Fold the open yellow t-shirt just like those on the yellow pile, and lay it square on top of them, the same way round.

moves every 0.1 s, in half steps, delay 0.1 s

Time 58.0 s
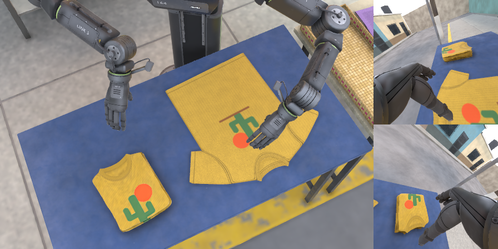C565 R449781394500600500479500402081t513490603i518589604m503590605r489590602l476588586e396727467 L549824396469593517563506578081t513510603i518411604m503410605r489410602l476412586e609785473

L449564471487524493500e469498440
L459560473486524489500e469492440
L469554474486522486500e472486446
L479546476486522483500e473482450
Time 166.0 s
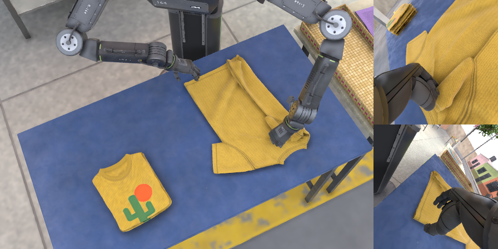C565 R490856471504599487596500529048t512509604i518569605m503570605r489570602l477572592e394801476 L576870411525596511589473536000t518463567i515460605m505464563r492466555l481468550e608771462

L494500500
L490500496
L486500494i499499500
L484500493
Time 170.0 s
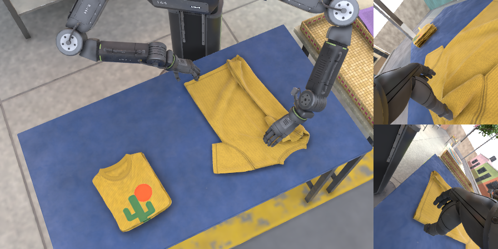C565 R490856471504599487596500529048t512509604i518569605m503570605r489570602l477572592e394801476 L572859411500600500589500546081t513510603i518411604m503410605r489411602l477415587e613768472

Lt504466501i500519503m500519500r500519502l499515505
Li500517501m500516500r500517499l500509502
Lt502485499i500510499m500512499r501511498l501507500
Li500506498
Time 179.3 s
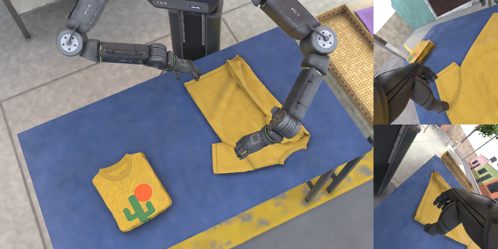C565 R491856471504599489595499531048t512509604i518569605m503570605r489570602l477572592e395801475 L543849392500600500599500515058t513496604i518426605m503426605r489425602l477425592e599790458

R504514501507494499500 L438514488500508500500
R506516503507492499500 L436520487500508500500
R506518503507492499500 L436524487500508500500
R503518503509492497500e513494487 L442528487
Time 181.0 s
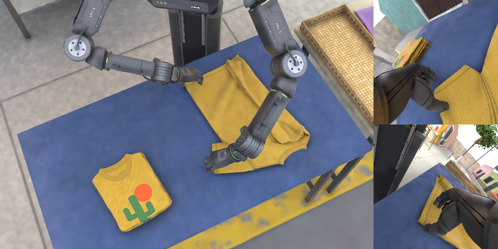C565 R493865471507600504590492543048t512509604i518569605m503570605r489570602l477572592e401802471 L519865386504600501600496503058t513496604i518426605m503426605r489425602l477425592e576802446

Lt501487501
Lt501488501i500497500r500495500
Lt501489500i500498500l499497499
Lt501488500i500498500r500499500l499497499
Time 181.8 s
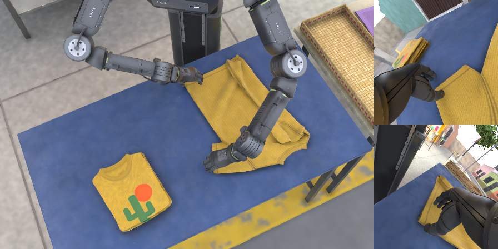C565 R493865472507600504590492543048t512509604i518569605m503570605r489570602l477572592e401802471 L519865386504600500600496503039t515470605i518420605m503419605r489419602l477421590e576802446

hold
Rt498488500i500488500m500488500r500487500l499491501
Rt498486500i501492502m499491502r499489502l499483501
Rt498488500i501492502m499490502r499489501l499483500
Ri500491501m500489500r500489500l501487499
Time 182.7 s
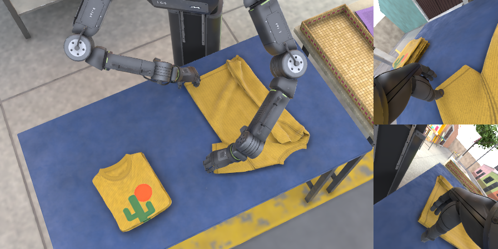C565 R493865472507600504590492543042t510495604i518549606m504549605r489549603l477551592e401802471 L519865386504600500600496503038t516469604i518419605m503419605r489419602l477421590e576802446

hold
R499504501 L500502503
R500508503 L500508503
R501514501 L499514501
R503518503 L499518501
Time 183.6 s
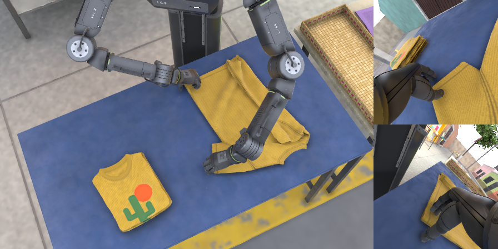C565 R494870472507600504590492543040t510495604i518548605m504548605r490549602l477550592e402803471 L519870386504600501600496503038t516469604i518419605m503419605r489419602l477420590e574803446

L499506501
hold
R499504501
Lm501499500
Rt499501500
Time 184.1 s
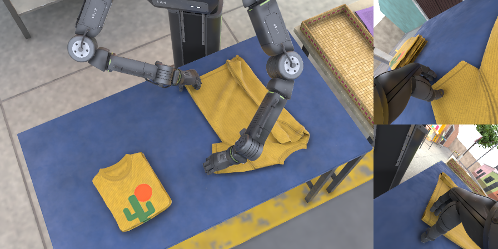C565 R494871472507600504590492542041t510494604i518548605m504548605r490549602l477550592e403804471 L519871386503600500600497503038t516469604i518419605m503419605r489419602l477420590e573804446

Rt499502500
Rt502514500 Lm501498500
Rt504526500
Rt504536501 L500502503
Rt504535499
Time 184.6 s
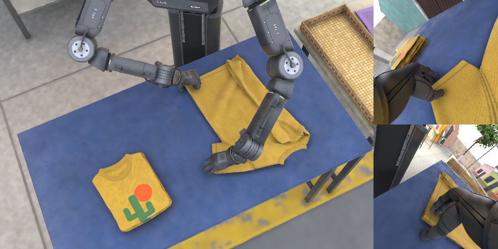C565 R494870471506600504590493542035t511500604i518548605m504548605r490549602l477550592e403804471 L519871386503600500600497504038t516469604i518419605m504419605r489419602l477420590e573804446

Lm500497501
Lm499497501
Rt502515498
Rt502511498
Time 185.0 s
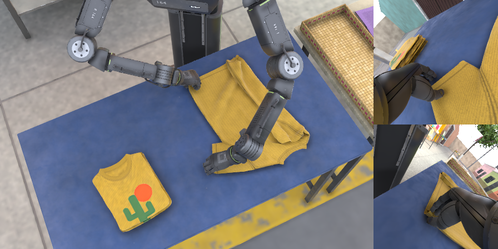C565 R494870471506600504590493543010t513525605i518548605m504548605r490549602l477550592e403804471 L519870386503600500600497504038t516469604i518419605m503419605r489419602l477420590e573804446

Rt502511497 Lm499497500
Rt502512496
Rt502511497
Lm500497500
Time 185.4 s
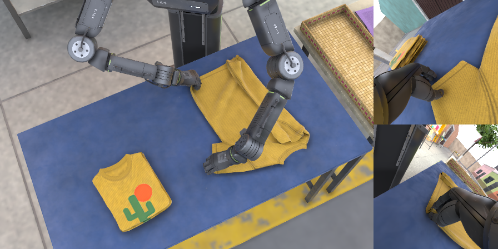C565 R494871471507600504590492543000t515535603i518548605m504547604r490549602l477550592e403804471 L519871386503600500600497503038t515469604i518419605m503419605r489419602l477420590e573804446

hold
Rt501507497
Li500504500m500505500r500505500l500505502
Li500508501m500508500r499508501l497503501
Li502506501r497507501l498507503
Li502504501r497507501l499507502
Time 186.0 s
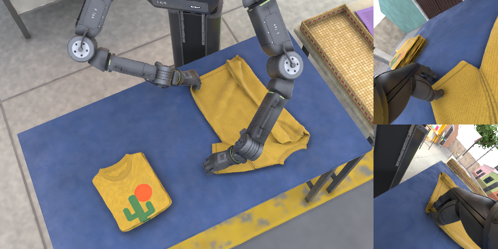C565 R494871471507600504590492543000t515537603i518549605m504547605r490549602l477550592e403804472 L519871386503600500600497503035t515469604i518423605m503421605r489423603l476423591e573804446

Li503504501m500504500r498507500l499507502
Li503504501m500503500r500507500l499507502
Lm500503500r501506500l499507501
Li503505501r501505500l500507501
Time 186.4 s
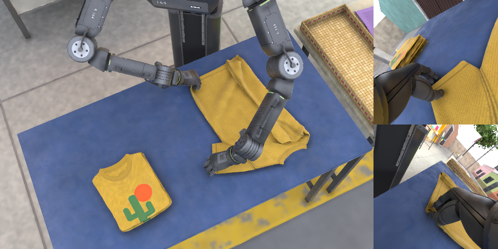C565 R494871471507600504590492543000t515537603i518549605m504547605r490549602l477550592e403804472 L519870386503600500600497504031t516469604i520426607m503428605r486432603l474432594e573804446

Lr501505500l500507501
Lr501505500l500507500
Li501502500r501505500l499504500
Lr500505500l498501500
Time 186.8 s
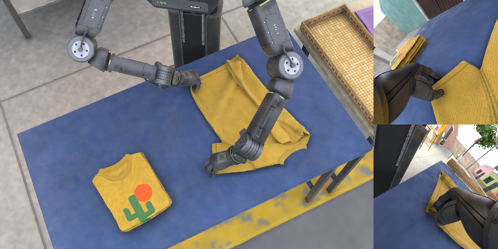C565 R494871471507600504590492543000t515537603i518549605m504547605r490549602l477550592e403804472 L519870386503600500600497504028t516469604i522428607m503429605r488438603l474441595e573804446

Lr500505500l500502500
Lt500501500r500505499
Li500502500r501506499l501502500
Lr501506499l500501500
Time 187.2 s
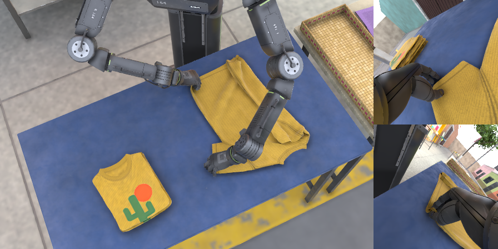C565 R494871471507600504590492543000t515537603i518549605m504547605r490549602l477550592e403804472 L519870386503600500600497504028t516469604i522428607m503430605r488444603l473444595e573804446

Lr501505499
Lr501505499
Lr501505499
Lr501505499
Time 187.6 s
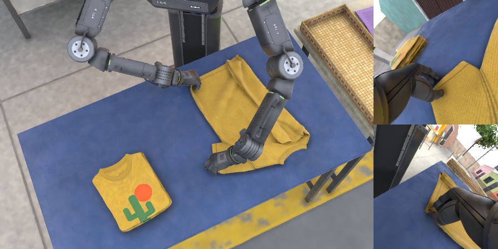C565 R494871471507600504590492543000t515537603i518549605m504547605r490549602l477550592e403804472 L519870386503600500600497504029t516470604i522428607m503430605r489451602l473445595e573804446

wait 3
L501502501l502503499
hold
L501500501
Ll502503498
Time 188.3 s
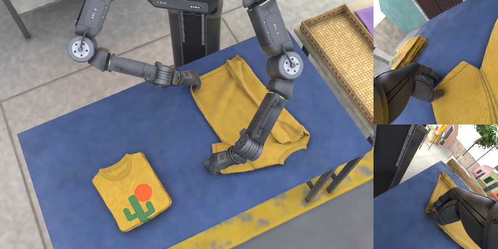C565 R494871471507600504590492543000t515537603i518549605m504547605r490549602l477550592e403804472 L519870386503600501600497503029t516470604i522428607m503430605r490456601l475448594e573804446

Ll502504498
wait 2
Li496511499m500512500
Li496512499m499510502
Lm499510502
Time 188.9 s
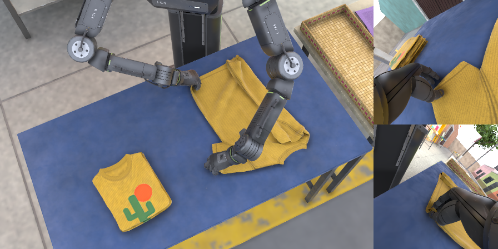C565 R494871471507600504590492543000t515537603i518549605m504547605r490549602l477550592e403804472 L519870386503600501600497503024t516470604i520432607m503435605r490456601l477452592e573804446

Lm500511500
Li499503499m500512499
Lm501512499
Lm501512498
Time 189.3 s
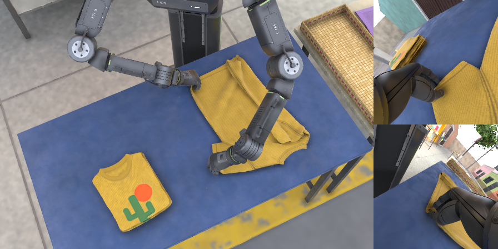C565 R494871471507600504590492543000t515537603i518549605m504547605r490549602l477550592e403804472 L519871386503600500600497503013t516470604i518441606m503448606r490456601l477452592e573804446

Lm501513496
L500500503m501512495
Lm500503498
Lm500497500
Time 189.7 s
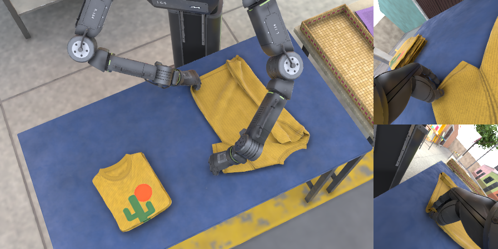C565 R494871471507600504590492543000t515537603i518549605m504547605r490549602l477550592e403804472 L519871386504600500600496503007t516470604i518441605m504461603r490456601l477452592e573804446

hold
hold
hold
Rt498494502i500498500m500499501r500497500l500497500 Lt497499500i500502500m499499502r499499501l500502500
Ri500495500m500496501r500494500l500494500 Lt497496500i500505500m499501502r499502501l500505500
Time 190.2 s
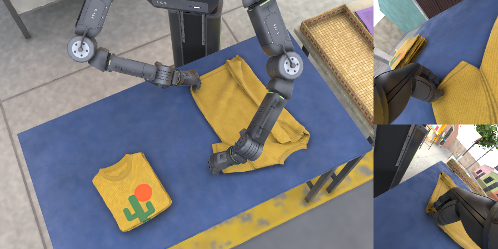C565 R494871471507600504590492543000t515537603i518549605m504547605r490548602l477550592e403804472 L519871386504600500600496503009t516470604i518441605m504457603r490456601l477452592e573804446

Ri500495500 Lm500502501l500505500
Ri500494500m500495500r500494500l500494500 Lt498496500i500505500m500505500r500504500l500505500
Ri500494499m500494500r500494500l500494500 Lt499495500i500505500m500505500r500505500l500505500
Rt499500500i500493499 Lt499495500i500505500
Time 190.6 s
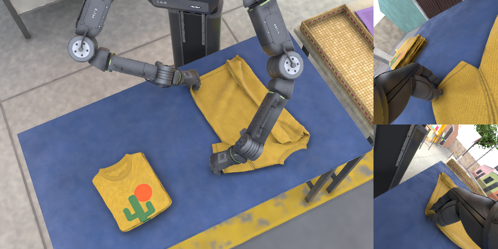C565 R495870472508600504590491543001t513530605i518545606m504544606r489542603l476543592e403804471 L519871386504600500600496503003t514468605i518447605m503458606r489458602l476458592e573804446

Rt500509497m500498498 Lt499493499i500505500
Rt502526489i498486494m501493495 Lt499497499i500506500
Rt505540477i497479489m501489493 Li500506500
Rt507543471i496477486m501488493 Li500507500
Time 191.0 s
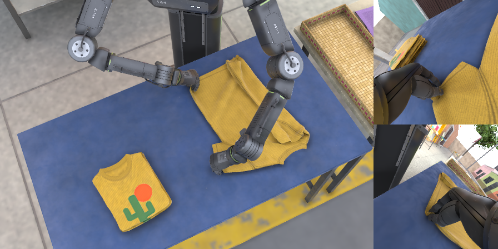C565 R494871472507600504590492543000t513532604i519541605m504541605r489538603l476540592e403804471 L519870386504600501600496503000t514468606i518452606m503459607r489462602l477461592e573804446

Rt507541472 Lt498497499i500508499
Ri496476486m501487493 Li500508498
Lt499489497i499507498m501504498
Lt501471487i498515494m502509495
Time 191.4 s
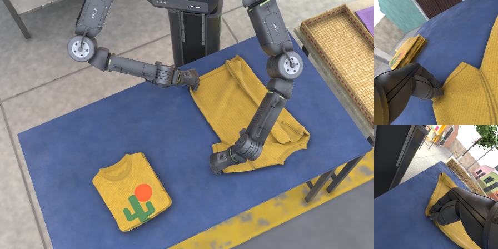C565 R494871472507600504590492543000t512535604i518541605m503542605r489538603l476540592e403804472 L519870386504600500600496503000t514469606i519456606m503460606r489462602l477461592e573804446

Lt504458474i497523488m502513492
Lt506454468i498526485m503514491
Rt507540472 Lm503513492
hold
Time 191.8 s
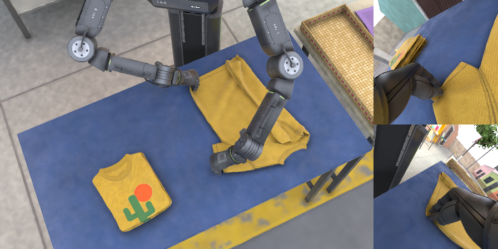C565 R494871472507600504590492543000t512535604i518541605m504541605r489538603l476540592e403804471 L519870386504600500600496503000t514467605i518455606m503462606r489462602l477461592e573804446

Lt506456469
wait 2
R499498501499500501500 L500492503499498501500
R499494501 L501482504e517490500
R500488503 L506468506499496504500i497528485
R503480506499502504500 L510454510500494506500
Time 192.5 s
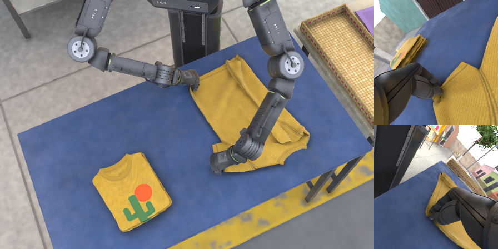C565 R494870471507600504590492543000t512535604i518541605m504542605r489538603l476540592e403804471 L519870386503600500600497504000t514466605i518454607m503462606r489462602l477461592e574803446

R507474507497502506500 L517444514500490508500
R508470509496500507500 L524440519500486508500m502512492
R510472510496500507500 L528444520500484508500
R511476509496500507500 L530452521499484507500
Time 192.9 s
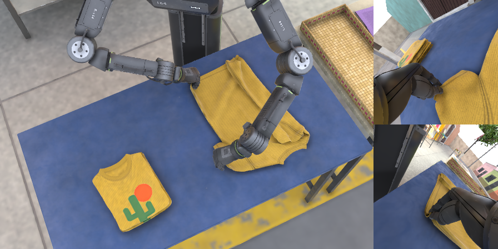C565 R495867472504600502591495542000t512535604i518541605m504542605r489538603l476540592e403803470 L522861387499600500600501509000t515465605i519453607m503462605r489462602l477461592e582800449

R511482509497500506500 L525464520500486506500
R508488509499500504500 L520474517500488506500
R504492507 L511484511
hold
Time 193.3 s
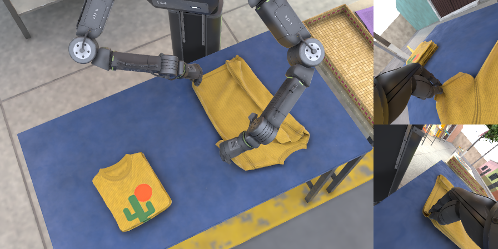C565 R497863473500600501591499542000t512535604i518541605m504542605r489538603l476540592e405802468 L526855390496600499598505518000t515465605i519453607m503462605r489462602l477461592e590797454

hold
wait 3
L500500503
hold
hold
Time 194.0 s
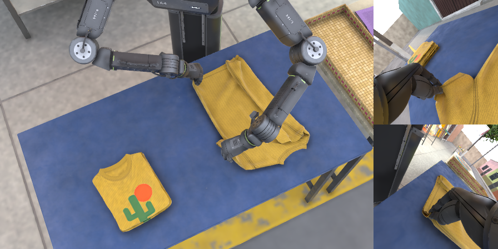C565 R497863473500600501591500542000t512535604i518541605m504542605r489538603l476540592e406802468 L527854391495600499598505519000t515465605i519453607m503462605r489462602l477461592e591796455

hold
Le493508501
L499498501e486526508
Le477544517
Le470556521
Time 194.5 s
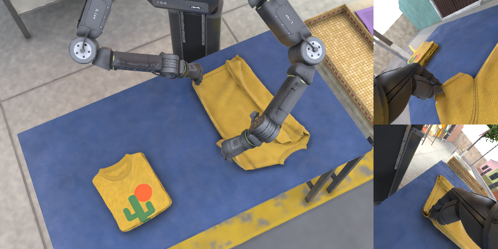C565 R497863473500600501591500542000t512535604i518541605m504542605r489538603l476540592e406802468 L527854391495600499598506519000t515465605i519453607m503462605r489462602l477461592e591798455

Le463560522
Le457560522
R500498503 L501496504e466546520
R500496503 L507490507500496500500e489522514
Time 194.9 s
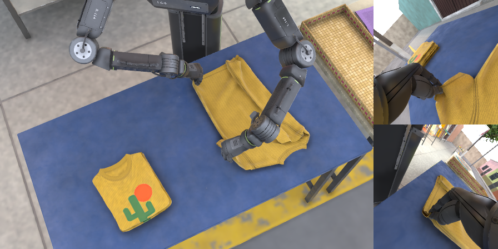C565 R497863474500600501591500542000t512535604i518541605m504542605r489538603l476540592e406802468 L527854391494600499598506519000t515465605i519453607m503462605r489462602l477461592e585807459

R504494504499500501500 L513482510499494501500e513502516
R506490506 L520474514499490504500e528490520
R508488509497500503500 L527466519497486506500
R510486510 L534460523497482508500
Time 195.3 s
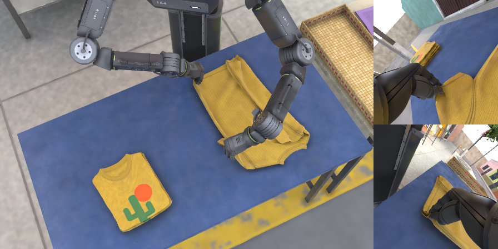C565 R498862474499600500591501542000t512535604i518541605m504542605r489538603l476540592e406802467 L530851392493600498597507523000t515465605i519453607m503462605r489462602l477461592e586810462

R511486511499500504500 L541460527497482508500
R513488513499500504500 L545464531497480508500
R514490511 L548468531497478508500
R515490513 L549472533497476508500
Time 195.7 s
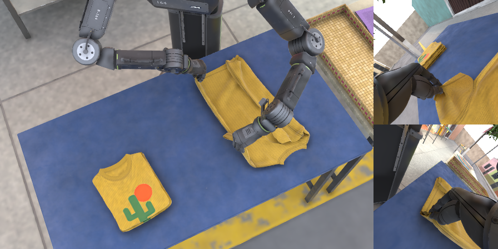C565 R500860475497600499590503543000t512535604i518541605m504542605r489538603l476540592e408802466 L537845396488599495593512534000t515465605i519453607m503462605r489462602l477461592e594806470

R514492514499500501500 L552474533497476508500
R514492514499500501500 L555478536497476508500
R515494516 L555484536496476507500
R515496516499500501500 L553488537496474507500
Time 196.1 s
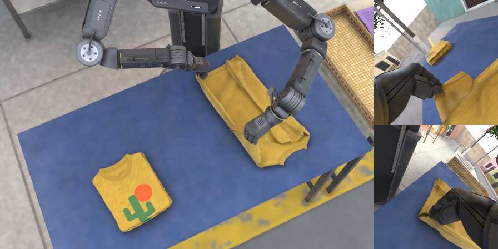C565 R503858477496600499590504543000t512535604i518542605m504542605r489538603l476540592e411802465 L546840401484598492587518547000t515465605i519453607m503462605r489462602l477461592e603801480

R517498514497500503500 L552498539496474507500
R517502514499500504500 L552506539494474508500
R517504514497500506500 L552516539493474507500
R518508516 L552524539493472507500
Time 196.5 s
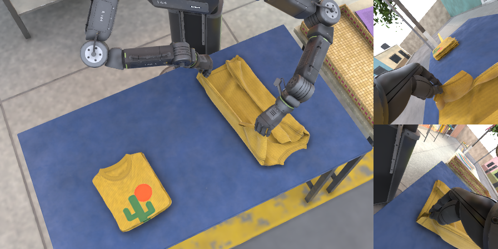C565 R506858479494600498590506543000t512535604i518542605m504542605r489538603l476540592e415803464 L555840407481597486577524559000t515464605i519453607m503462605r489462602l477461592e608797493

R517510514497500506500 L552530539493472507500
R517510514 L549532536493472507500
R515510513497502503500 L546534536494474506500
R513512513497500503500 L544536533493476504500
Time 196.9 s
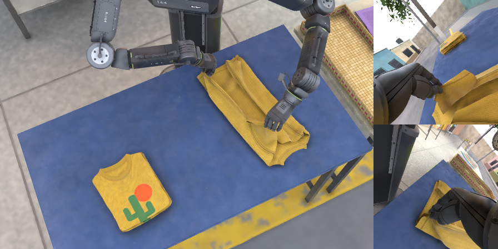C565 R509860481491600497590509542000t512535604i518542605m504542605r489538603l476540592e419805464 L564845413479595478566530569000t515464605i519453607m503462605r489462602l477461592e607800507

R511514511497500503500 L539540531493478504500
R510514510499500504500 L537544529493478504500
R510514510499500504500 L532542524494480503500
R508514509497500503500 L527540521496484501500
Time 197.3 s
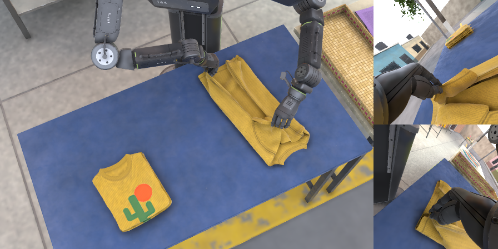C565 R511863483489599496590512542000t512535604i518542605m504542605r489538603l476540592e422807464 L571852417480594472555535576000t515464605i519453607m503462605r489462602l477461592e602804517

R507512507 L520534517496488501500
R503508506499500501500 L515526513497490503500
R501506504e509498494 L508518509499492501500
hold
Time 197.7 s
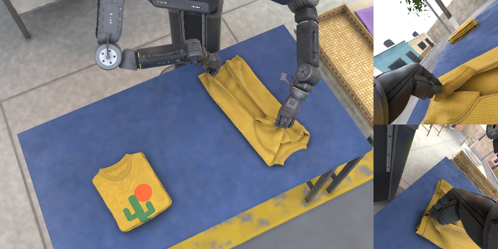C565 R512865484488599495590513542000t512535604i518542605m504542605r489538603l476540592e425808465 L575858420480593469549537579000t515464605i519453607m503462605r489462602l477461592e597808522

hold
hold
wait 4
L499496501
hold
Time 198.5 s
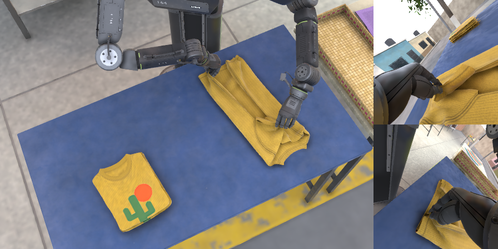C565 R512865484487599495590514542000t512535604i518542605m504542605r489538603l476540592e425808464 L575859420481593468548537580000t515464605i519453607m503462605r489462602l477461592e597809523

hold
hold
R503502503 L501504504499498501500
R506504506 L503512506496498501500
R508508509 L504516507496496501500
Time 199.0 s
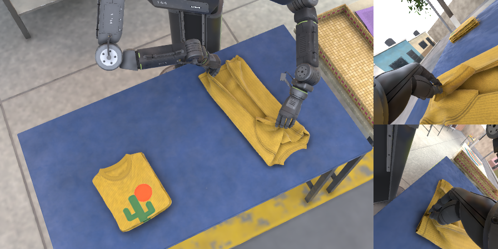C565 R512865484487599495590514542000t512535604i518542605m504542605r489538603l476540592e425808464 L575859420481593468547537580000t515464605i519452607m503462605r489462602l477461592e597809523

R508508509m501486492 L504516507496496501500
R510510507 L504516507497496503500
R508508506 L506516506497496503500
R506506506 L503512506
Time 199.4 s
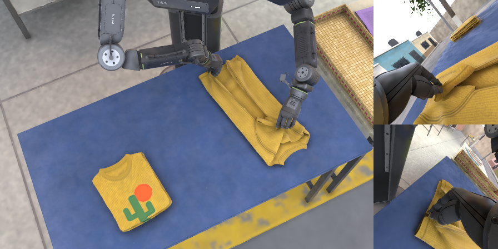C565 R514867485487599495590514542000t512536604i518542605m503542605r489538603l476540592e427809465 L576862421480592466545539580000t515464605i519452607m503462605r489462602l477461592e594811524

hold
R500500503
hold
hold
Rt507538473 L500498503t505459470l500499500
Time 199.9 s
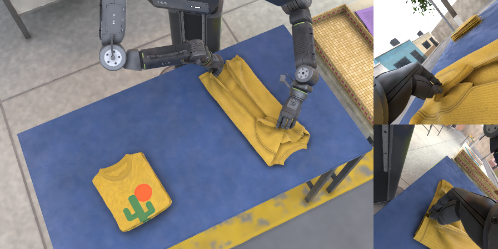C565 R515867485487599495590514542000t512536604i518542605m503542605r489538603l476540592e428810465 L576864421480591465544540580000t515464605i519452607m503462605r489462602l477461592e592812525

R500500503t505529483i498484492m501494496r499506501l499505501 L501498504t503469481i497521490m501504495r500494501l499495501
R501498504t502503497i499506501m500510500r498520502l498517501 L503498506t499496496i499501498m500488501r499483502l498485502
R504498504t501481501i500519501m500523501r499527501l499523500 L503498506t498519500i499485499m500478501r499475501l499476500
R504498504t501475501i500522499m500519500r501517499l501521499 L503496509t498526501i498485498m500477501r500480500
R506498506t501475501i500520498m500516499 L503496509t498527501i499482498m501482499r501489499l501489499
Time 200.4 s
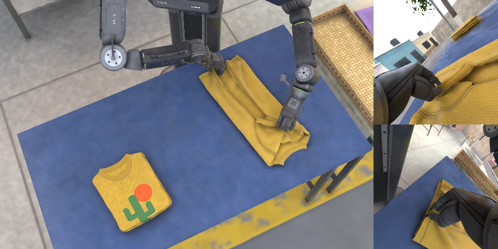C565 R516867486487599495590514542013t513529604i518553607m503556606r488559604l475558593e429810465 L577864422480591465544540580011t514470604i518445606m503447606r488443604l475443593e592812525

R506498506t500489500i500509499m500506499r501505498l502507499 L503496509t499513500i500492499r501495499l502493499
R506498506t500498500 L503498509t500503500i500498500
R506498506 L504498510m500499500
R507498507i500499500 L504498510
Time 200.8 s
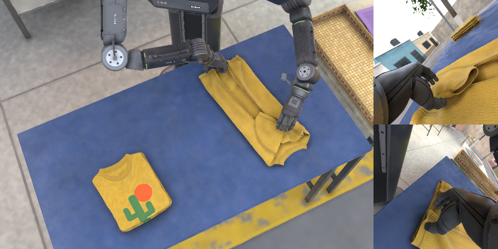C565 R517867486487599495590514542041t513512604i518566605m503566605r489565602l477567592e430810465 L578863423480591465544540580042t513488604i518434605m504434605r489435602l477433592e592812526

R508496509 L506496511t500499500
R510496507 L507496510
R510496507 L508496511
R511496509 L508496514
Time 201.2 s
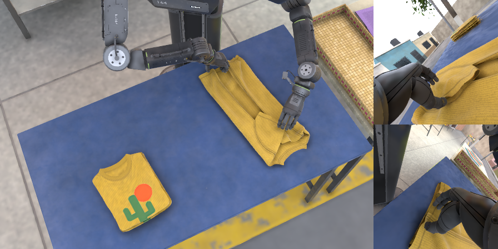C565 R518867487487599495590514542040t513513604i518566605m503566605r489566602l477568592e431810465 L579863424480591465544540580040t513487605i518435605m504434605r489434602l477433592e592811527

R510496510 L508496514
R510496510 L508496514
R507498507
hold
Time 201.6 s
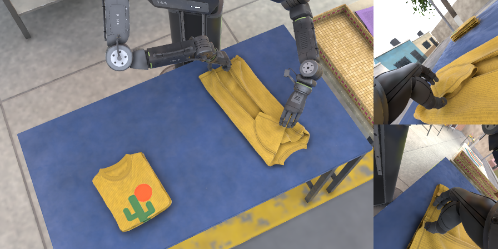C565 R520866488487599495590514542040t513513604i518566605m503566605r489566602l477568592e433811465 L581863426480591465544540580040t513487605i518435605m504434605r489434602l477433592e591811529

hold
hold
R499494501501502499500t499497500i500503500m500503500r500503500l500503500 L499492504t500503500i500497500m500497500r500497500l500497500
R499486501t499491500i500509500m500508500r500508500l500506500 L500486506503500497500t500508500i500491500m500492500r500491500l500494500
R496478501501504496500t500489500i500510500m500510500r500510500l500508500 L503476506504498496500t500510500i500489500m500490500r500489500l500492499
